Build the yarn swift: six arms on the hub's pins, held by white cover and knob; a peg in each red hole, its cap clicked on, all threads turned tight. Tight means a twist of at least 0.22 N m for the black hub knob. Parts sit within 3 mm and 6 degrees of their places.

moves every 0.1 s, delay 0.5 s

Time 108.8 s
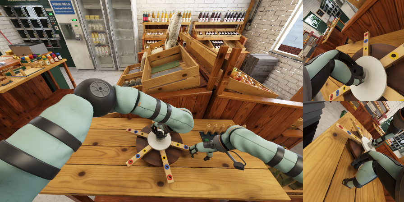C537 R557631315500600500405500531042t513512605i517567606m504567605e628583256 L512619338499600499570500429034t514486605i518439605m504439606e467538304 E501532

L498499498500557500500t500475492
L497499499500554500500e464505497
L497499499499550500500e478493496
L497499498499545500500e493485497
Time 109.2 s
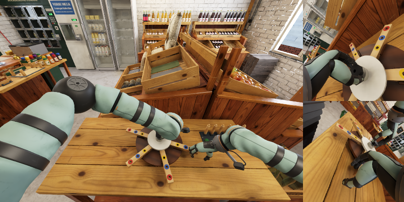C537 R557631315500600500405500531042t513512605i517567606m504567605e628583256 L513619338498600500499500400031t514483604i518440605m503439605e446541308 E501532

L498499500500539499500
L498498501500535499500e489519500
L498498501500535499500
L497499500499543499500
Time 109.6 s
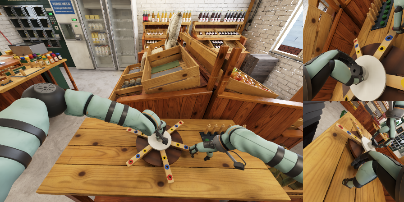C537 R558631315500600500405500531042t513512605i517567606m504567605e628583256 L513619337498600501426499432030t514481604i518439605m503438605e431542307 E501532

L498499500499552500500
L498499500499557499500
L499498500500557499500e547528502
L499498499500551499500e552524499
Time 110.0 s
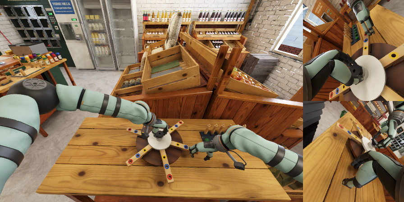C537 R558631315500600500405500531042t513512605i517567606m504567605e628583256 L512619337498600502403499475030t513481604i518439605m503438605e427548307 E501532

L499498499500542500500e552519495
L499498498500532500500
L499498498500523500500t500477493i499517496m501510498
L499498498500514501500
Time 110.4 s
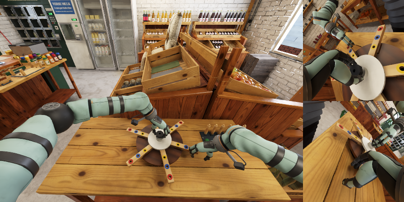C537 R558631315500600500405500531042t513512605i517567606m504567605e629583255 L512619337501600502420500559030t514481604i518439605m503438605e439565308 E501532

L499498498
hold
hold
L499498499500499500500t500486497i499509498m501505499
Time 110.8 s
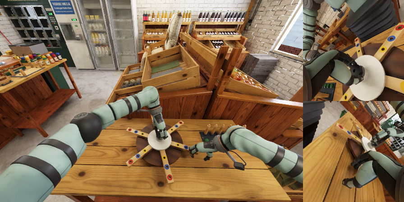C537 R558631315500600500405500531042t513512605i517567606m504567605e628583255 L512620337502600501455500589030t513481604i518439605m503438605e455569306 E501532

L499498499500497500500t500499500i500501500m500501500
L499499498500490500500t500501500i500499500m500499500
L499499498500480500500t500501500i500498500m500498500
L499499499500464500500t501501500i500498500m500498500
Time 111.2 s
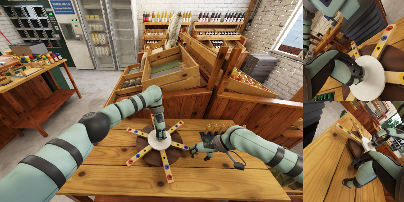C537 R558631315500600500405500531042t513512605i517567606m504567605e628583256 L512620337502600500463500593030t513482604i518440605m503438605e458568306 E501532

L499499499501450500500t501502500i500497500m500497500
L499498498501444499500t500505500i499495500m500495500e444512494
L499498498500442499500i499495500
L500498499500442499500t500503500i499497500
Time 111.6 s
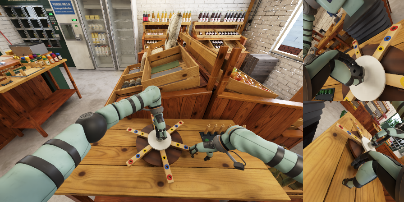C537 R558631315500600500405500531042t513512605i517567606m504567605e628583256 L512620337501600501448500585034t512484604i519438605m503437606e452570307 E501532

L501498499500443499500i499500500m500501500
L501498498500444499500i500501500e487490499
L501499498500445499500
L501499500501444499500
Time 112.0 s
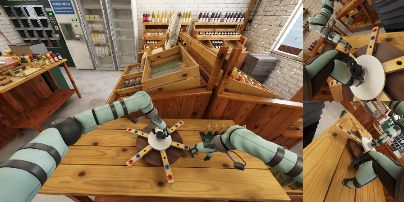C537 R558631315500600500405500531042t513512605i517567606m504567605e629583255 L512620337499600502401498510044t513488605i518432605m504432606e429573305 E501532

L500498501501442500500
L500498501501442500500
L500498501501442500500
L499498500501442501500e550490506
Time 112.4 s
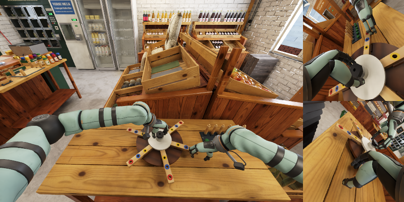C537 R558631315500600500405500531042t513512605i517567606m504567605e629583256 L513620337498600500426499433044t513489604i518432605m504433606e423569304 E501532

L499498500500443502500
L499497500500454502500
L499498499500467501500e534478499
L499499497500473501500e538448497
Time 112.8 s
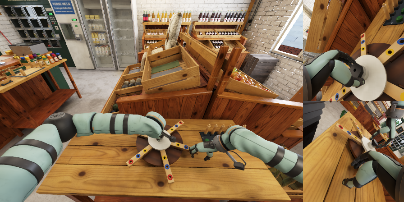C537 R558631315500600500405500531042t513512605i517567606m504567605e628583256 L513620338500600499504499400044t513489605i518432605m504433606e437569307 E501532

L498498498500477501500e545434491
L498496501500480500500e542447485
L499495501500488500500e525475489
L499496500500496500500e508494496
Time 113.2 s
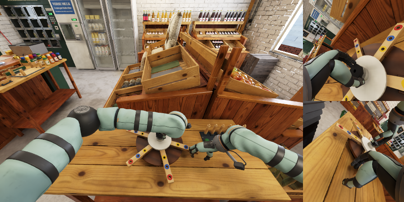C537 R557631315500600500405500531042t513512605i517567606m504567605e628583256 L513620338499600499558499419044t513489605i518432605m504433606e454561308 E501532

hold
hold
hold
hold
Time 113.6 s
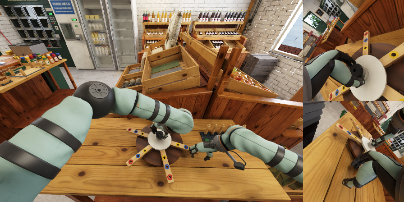C537 R557631315500600500405500531042t513512605i517567606m504567605e628583256 L512620338499600499579500438044t513489605i518433605m504433606e469539304 E501532

hold
hold
hold
Lt500497500i500503500m500503500
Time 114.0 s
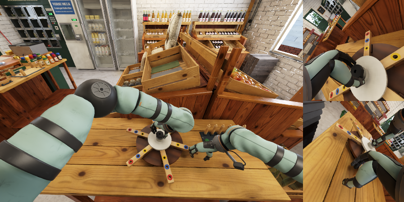C537 R558631315500600500405500531042t513512605i517567606m504567605e628583256 L513620338499600498579500439044t513489605i518433605m504433606e470539303 E501532

L499499499500501500500t500495500i500505500m500506500
Li500505500
L499498498500503500500t500495500i500505500m500506500
L499498498500510500500t500501500i500505500m500501499
L499498499500519500500t499500500i500501500m500502499
